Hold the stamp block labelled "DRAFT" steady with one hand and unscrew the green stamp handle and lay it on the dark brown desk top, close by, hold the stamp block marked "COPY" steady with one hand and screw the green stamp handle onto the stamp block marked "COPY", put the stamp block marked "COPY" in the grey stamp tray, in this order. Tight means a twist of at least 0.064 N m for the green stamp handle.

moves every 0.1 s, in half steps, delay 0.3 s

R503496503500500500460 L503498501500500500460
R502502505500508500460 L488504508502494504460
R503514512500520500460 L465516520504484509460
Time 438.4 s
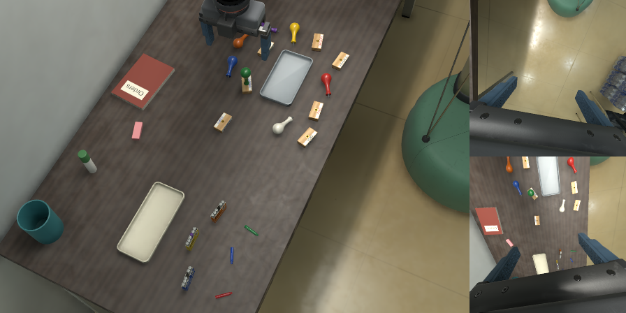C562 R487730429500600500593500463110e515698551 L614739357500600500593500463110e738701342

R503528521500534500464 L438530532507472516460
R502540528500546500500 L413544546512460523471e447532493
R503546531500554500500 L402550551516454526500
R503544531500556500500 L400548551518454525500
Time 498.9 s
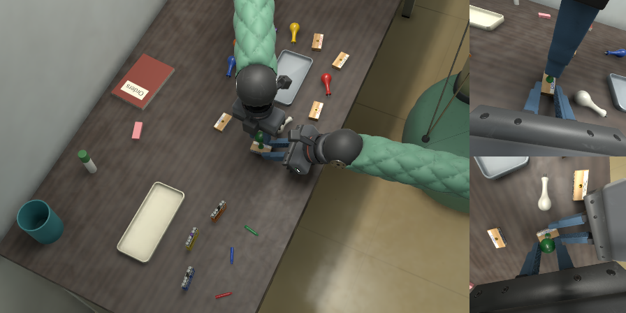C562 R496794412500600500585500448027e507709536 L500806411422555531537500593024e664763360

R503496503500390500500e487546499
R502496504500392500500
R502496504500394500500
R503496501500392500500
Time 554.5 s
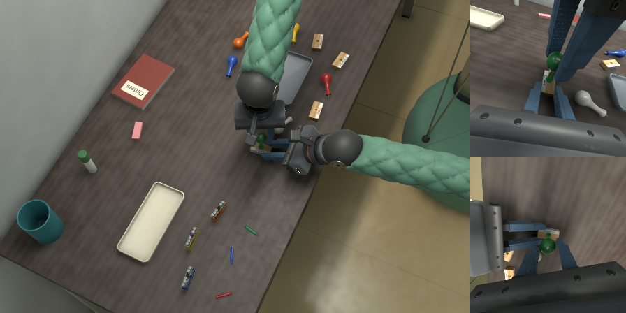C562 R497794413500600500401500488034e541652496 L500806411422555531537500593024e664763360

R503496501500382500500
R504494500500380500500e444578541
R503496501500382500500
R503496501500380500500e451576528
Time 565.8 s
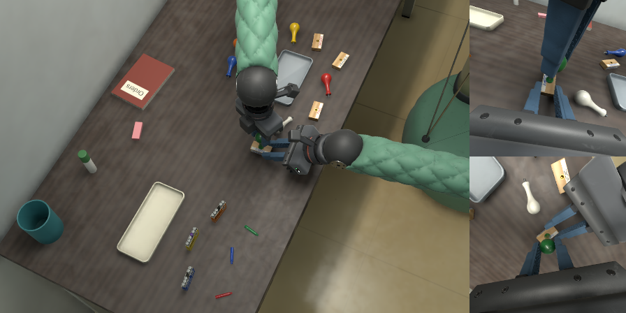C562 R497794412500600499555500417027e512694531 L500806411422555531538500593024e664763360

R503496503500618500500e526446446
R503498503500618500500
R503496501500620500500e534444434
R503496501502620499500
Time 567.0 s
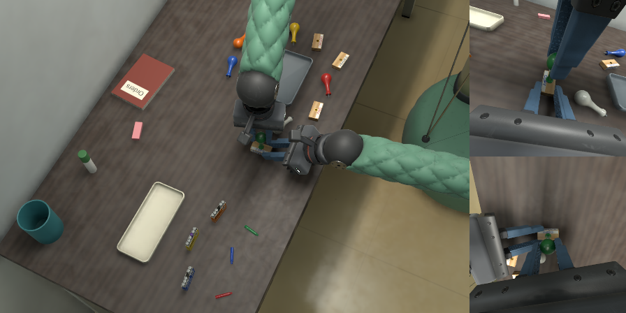C562 R497794412500600500401500516027e534659506 L500806411422554531538500593024e664763360

hold
R503496501
R503496501500494500500
R503496501500456500500
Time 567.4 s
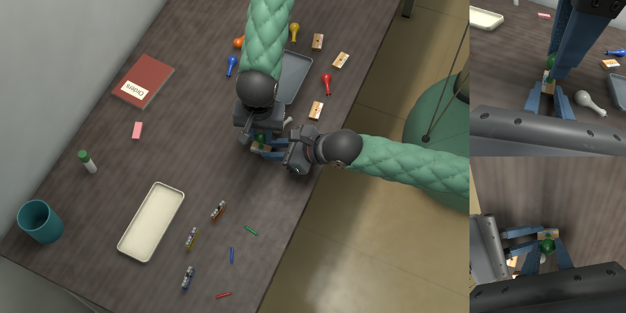C562 R497795413500600500401500516031e534659506 L500806411422555531537501593024e664762360

R503496501500410500500
R501498502500386500500e439576545
R501496502500382500500
R503496501500382500500e448576535
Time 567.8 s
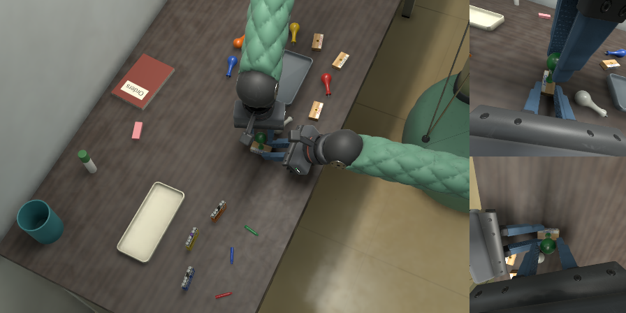C562 R497795412500600500400500503034e532661508 L500806411422555531537500593024e664763360

R503496501500378500500
R503496501500382500500
R503496501500382500500e463568519
R503496501500384500500
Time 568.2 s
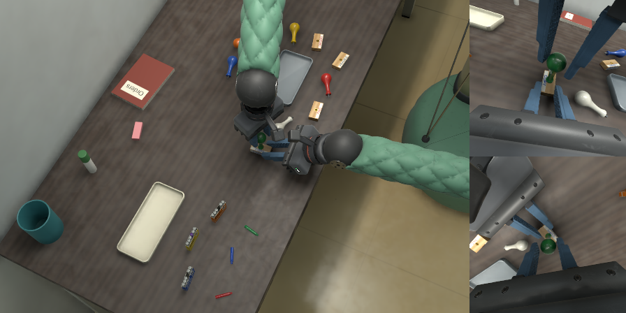C562 R497795413500600500433500425034e521675521 L500806411422555531537500593024e664763360

R504496500500384500500
R503496501500384500500e471560509
R503496501498386501500
R503496501500386500500
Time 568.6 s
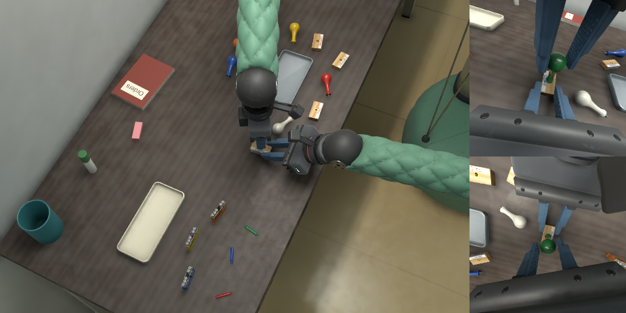C562 R497795413500600500514500401034e514689528 L500806411422555531537500593024e664763360

R503498503500388500500e483540497
R503496501500388500500
R503496501501388502500
R501496502501388502500
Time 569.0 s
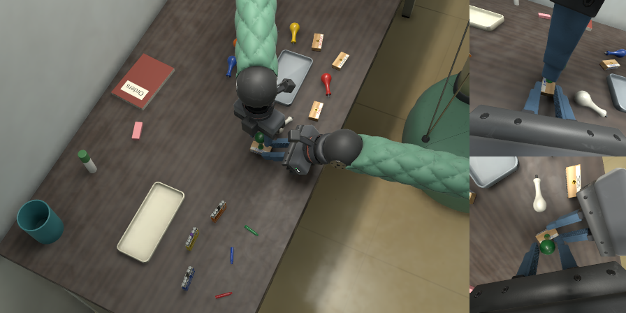C562 R497795412500600500584500446034e509700533 L500806411422555531537500593024e664763360

R503496503500384500500
R503496503500384500500
R503496501500388500500
R503496501500388500500e490530492
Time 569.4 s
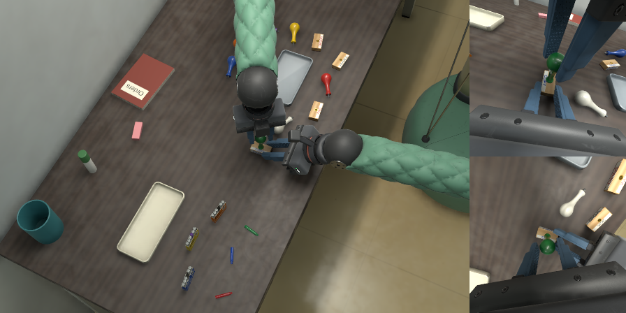C562 R497795412500600500597500526034e507707535 L500806411422555531537500593024e664763360

R503496501500388500500
R502498504500392500500
R503496501498390501500
R503496503500392500500
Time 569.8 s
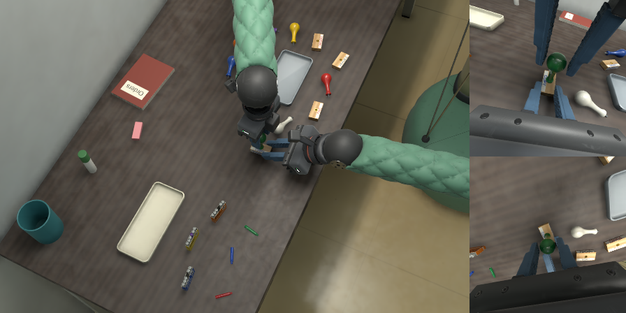C562 R497794412500600500543500590034e505714537 L500806411422555531537500593024e664763360

R503496503500390500500
R503496501500392500491
R501496502500424500500
R501494502500468500500
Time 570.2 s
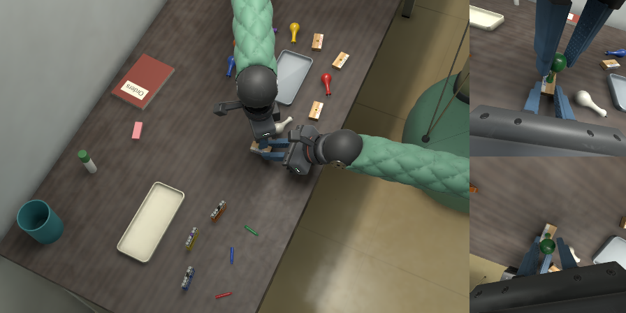C562 R497795412500600500465500594034e504719537 L500806411422555531537500593024e664763360

R503496501498492501500
R503496501498500501500
R503494503500534500497e499498487
R503496503500578500500
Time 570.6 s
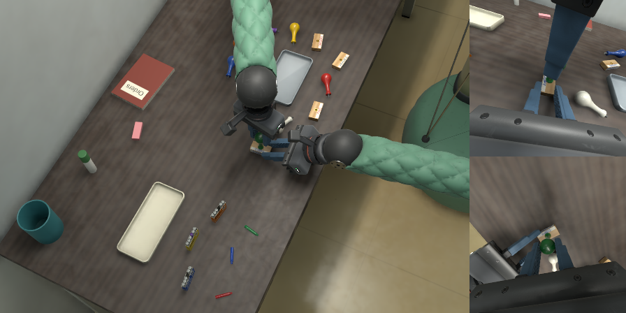C562 R497795412500600500421500562027e504720538 L499806411422555531537500593024e664763360

R503496501500604500500
R503494501500610500500
R501496502500612500500
R502496504500610500500
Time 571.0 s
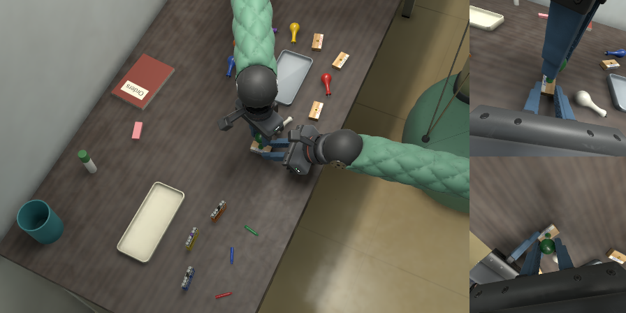C562 R497795412500600500441500580027e504721538 L500806411422555531537500593024e664763360

R502496504500610500500
R503496503503612501500e502478479
R503496503502612499500
R503496503500610500500
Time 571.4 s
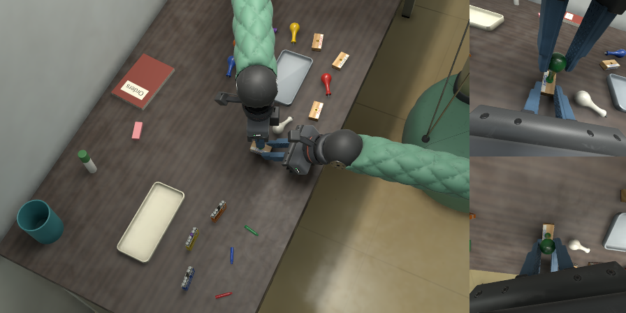C562 R497795412500600499518501598027e504717538 L500806411422555531537500593024e664763360

R502496504500612500500
R502496504502612499500
R503496503502612499500
R503496503500612500500
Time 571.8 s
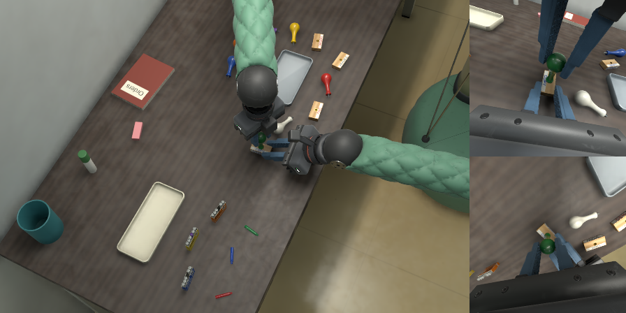C562 R497795412500600499585501553027e505714537 L500806411422555531538500593024e664763360

R503496503500612500500
R503496503500614500500
R503496503500610500500
R503496503499614498500e511460471
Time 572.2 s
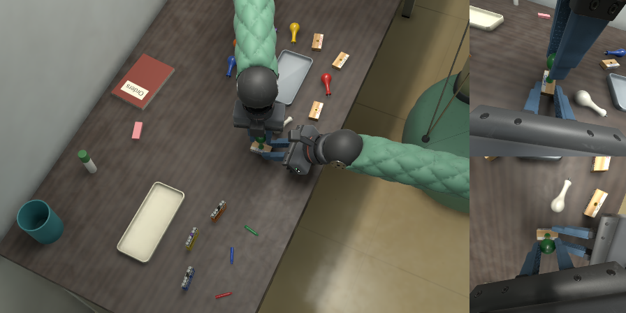C562 R497795412499600500597500475027e507708535 L500806411422554531538500593024e664763360

R503496503500616500500
R503496503500616500500
R503496503500616500500
R503496503500614500500e517454460
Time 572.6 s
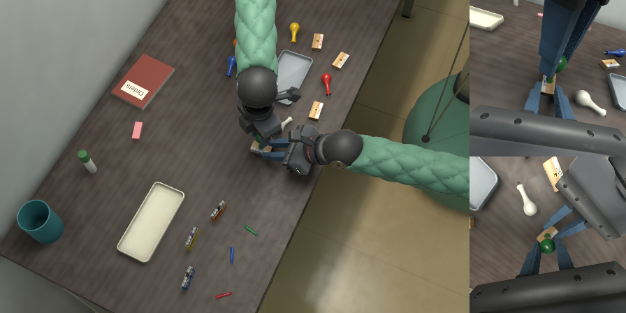C562 R497795412500600500546500411027e509700533 L500806411422554531538500593024e664763360

R503496503502618499500
R503496503502616499500
R503496503500616500500e527448448
R503496501500614500500
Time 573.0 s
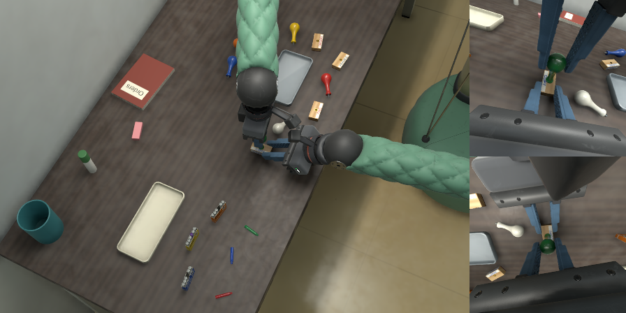C562 R497795412500600499462499408027e514689529 L500806411422555531538500593024e664763360

R503496501500612500500
R503496501500574500500
hold
hold
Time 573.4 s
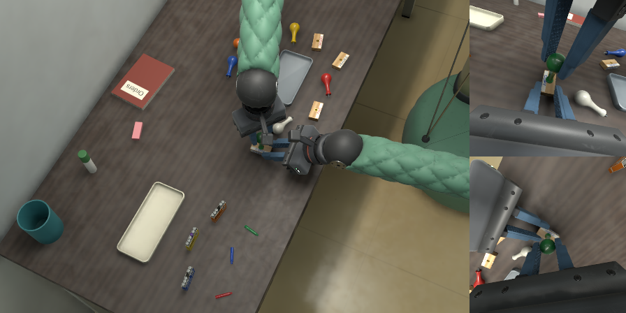C562 R497795413500600500409500458027e520676521 L500806411422555531538500593024e664763360

hold
R503496501500500500507
hold
hold
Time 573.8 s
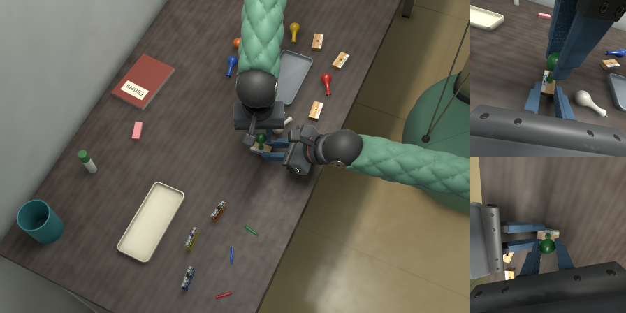C562 R497795412500600500400500501027e523672518 L500806411422555531537500593024e664763360

hold
R503496503501478502500
R503496503501430502500e469546509
R503496501500394500500
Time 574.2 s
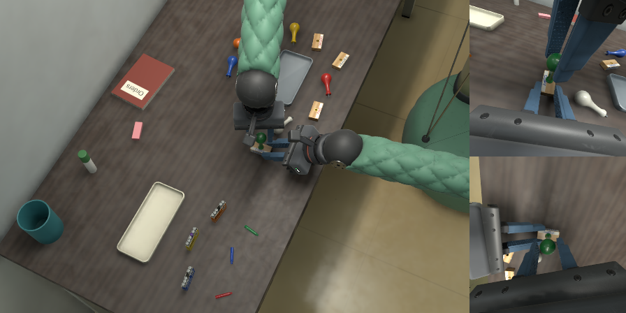C562 R497795412500600500400500501034e523672518 L500806411422555531537500593024e664763360

R501498502500382500500e455576527
R501496502500380500500
R503494501500384500500e465564516
R503496501500386500500
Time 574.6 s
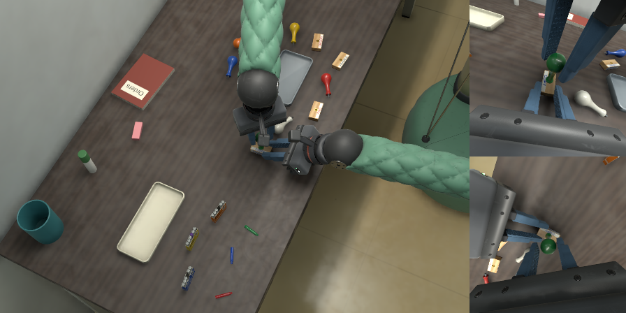C562 R497795412500600500409500458034e519678522 L500806411422555531537500593024e664763360

R504496500500386500500
R503498503500388500500
R501496502500388500500
R503496501500388500500e483540497
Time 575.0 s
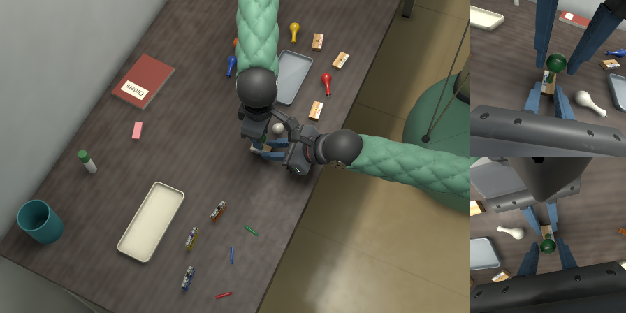C562 R497795412500600500474500403034e513691529 L500806411422555531537500593024e664762360

R503496501501386502500
R503496503501386502500
R503496503500384500500
R503496503500386500500
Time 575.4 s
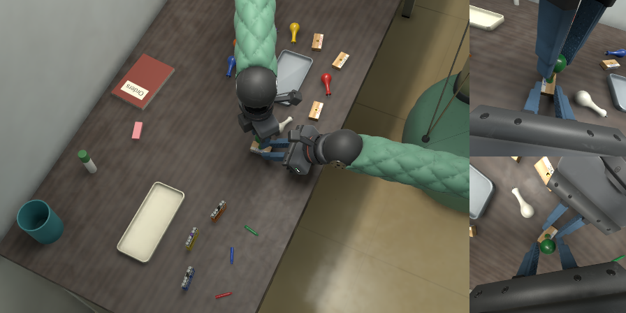C562 R497795412500600500555500416034e509702534 L500806411422555531537500593024e664763360

R503496501500384500500
R503496501500388500500
R503498501500390500500
R503496501501390502500e490528493
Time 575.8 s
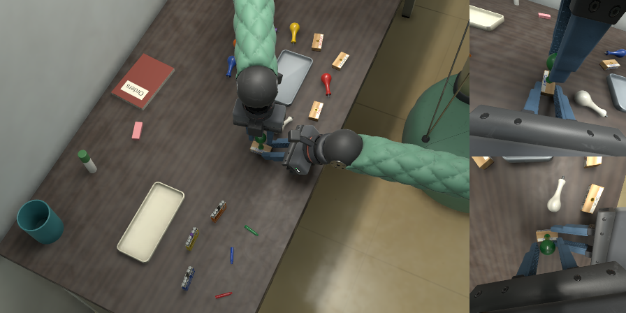C562 R497795413500600500599500486034e506709536 L500806411422555531537500593024e664763360

R502496504501392502500
R502498504500392500500
R503496501500390500500
R503496501500392500500
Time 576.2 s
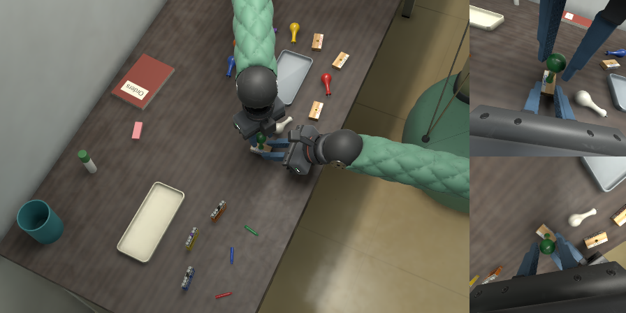C562 R497795412500600500577500564034e505716537 L500806411422555531537500593024e664763360

R503494501500392500500
R503496503500392500500
R503496503500390500500
R503496501500392500500e495512489
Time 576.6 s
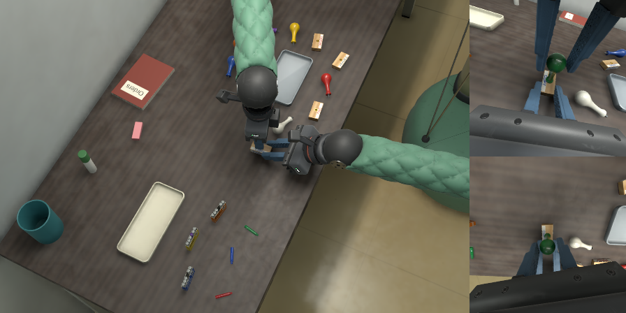C562 R497795412500600500507500600034e504719537 L500806411422555531537500593024e664763360

R503496501500394500491
R502498504500428500500
R502496504498472501500
hold
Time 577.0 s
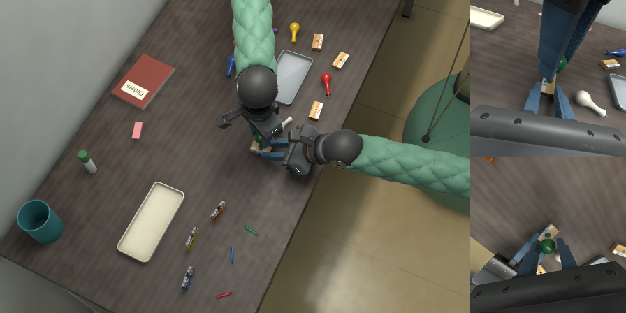C562 R497795412500600500433500574034e503722538 L500806411422555531537500593024e664763360

R503496501500504500500
R503496501500538500497
R503496501500580500500
R503496501500604500500
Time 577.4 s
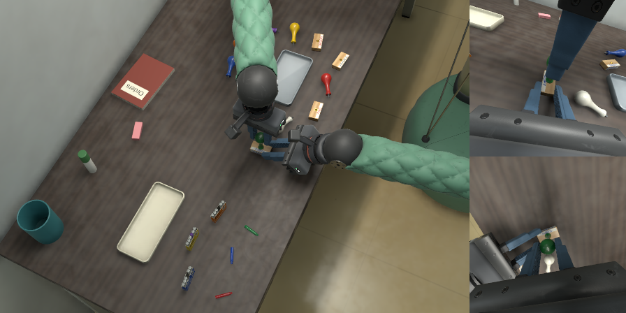C562 R497795413500600500413500549027e503724538 L500806411422555531537500593024e664762360

R503496501500612500500
R503496503500612500500
R502496504500612500500
R502496504500612500500e502484484
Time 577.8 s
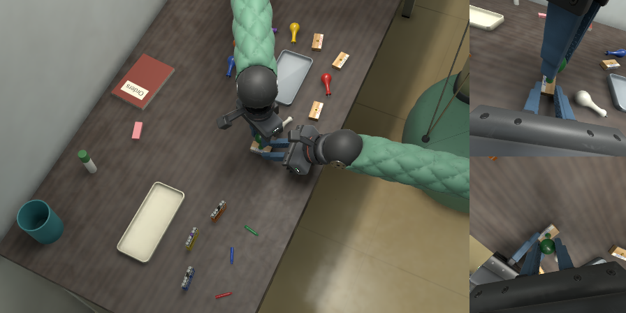C562 R497795412500600500446500584027e503722538 L500806411422555531537500593024e664763360

R502496504500612500500
R503496503502614499500
R503496501502612499500
R503496501500612500500e502480479
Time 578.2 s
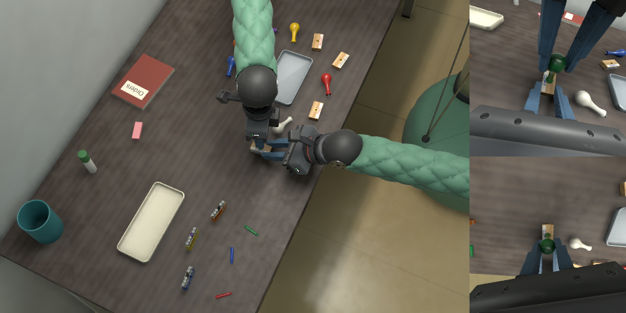C562 R497795412500600499525501597027e504719538 L500806411422555531537500593024e664763360

R502496504500612500500
R502498504502614499500
R503496503502614499500
R503496503500612500500
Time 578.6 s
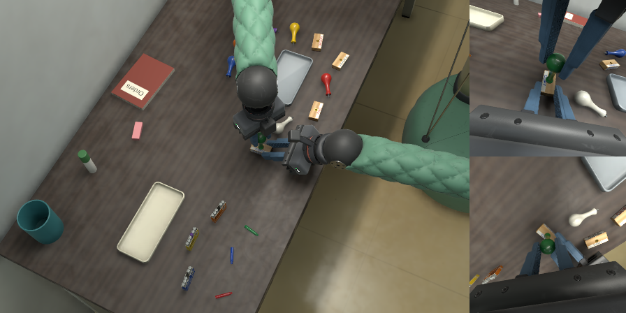C562 R497795412500600499588500547027e505716537 L500806411422555531537500593024e664763360

R503496503500612500500
R503496503500614500500
R503498503500612500500
R503498503500610500500
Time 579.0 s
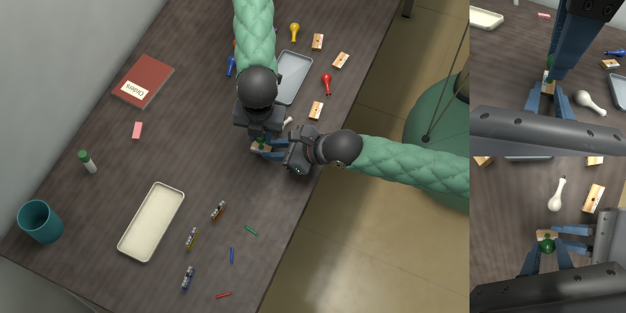C562 R497795412500600500594500466027e506711536 L500806411422555531538500593024e664763360

R503496503500612500500
R503498503500610500500
R503498503500612500500
R503496503500610500500
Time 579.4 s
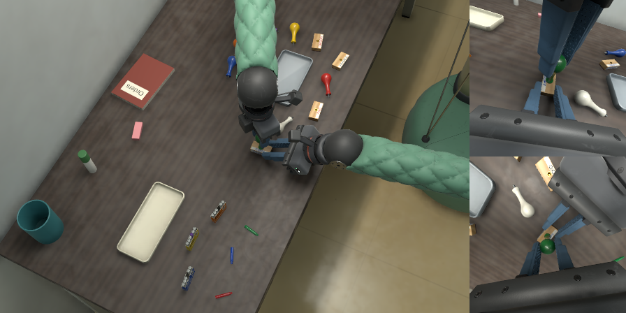C562 R497795412500600500538500407027e508704534 L500806411422554531537500593024e664763360

R503496503500612500500
R503496503500614500500
R503498503500618500500
R503498503499616498500
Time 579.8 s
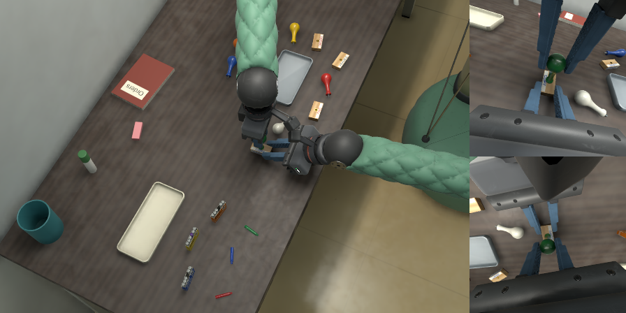C562 R497795412499600500457500410027e511696531 L500806411422555531537500593024e664763360

R503496501500582500500e513468461
R503496501500536500500
R503496501500508500500
hold
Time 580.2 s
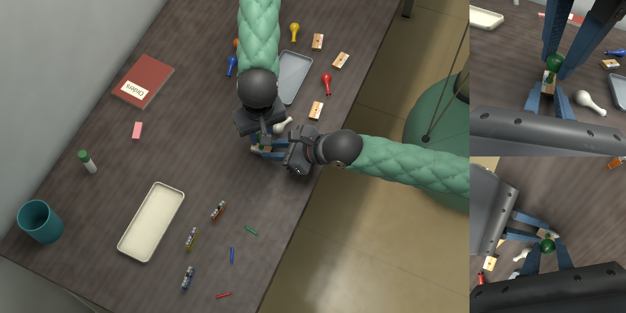C562 R497795412499600500407499462027e515686527 L500806411422555531537500593024e664763360

R503496503500500500507
hold
hold
hold
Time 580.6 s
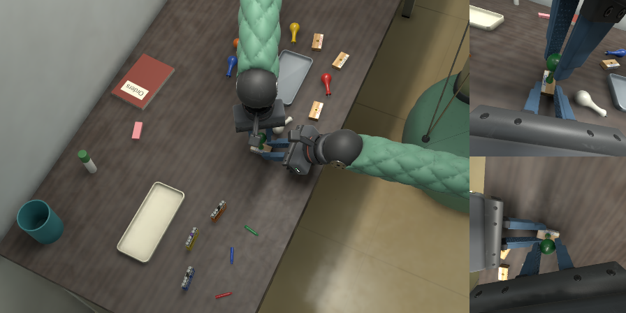C562 R497795412500600500401500489027e517683525 L500806411422555531537500593024e664763360

R503496501500498500500
R503496501500464500500
R503496501500416500500
R501496502500390500500e471558509
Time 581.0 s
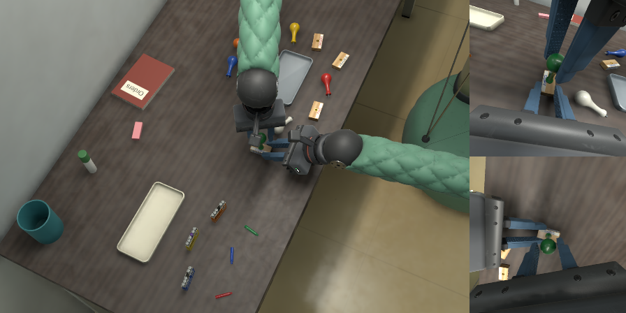C562 R497795413500600500401500489034e517683525 L500806411422555531537500593024e664763360

R501496502500384500500
R503496501501386502500
R503496501500386500500
R503496501500386500500
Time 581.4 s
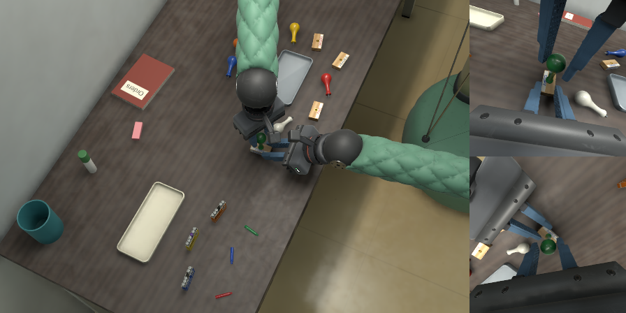C562 R497795412500600500426500433034e513690529 L500806411422555531537500593024e664763360

R503496503500386500500
R503496503500388500500
R503496501500386500500
R503496501500384500500
